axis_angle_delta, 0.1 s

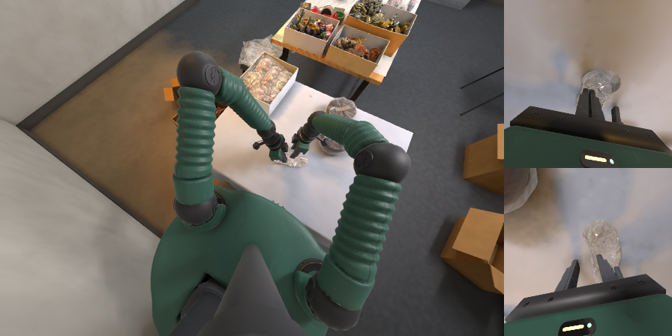R 517 57 19, -5 11 -99, -94 -35 1, 40. L 455 77 20, 15 -40 -90, 94 35 0, 2. Camera 80 31 787, 31 19 -93, 53 -85 0

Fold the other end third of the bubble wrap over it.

right position: -0.2 -0.1 -0.5; rotation: 0.83 0.56 0.07 0.5; gripper: 3.2
left position: 0.0 0.0 -0.3; rotation: 0.39 0.92 0.00 0.2; gripper: 0.0
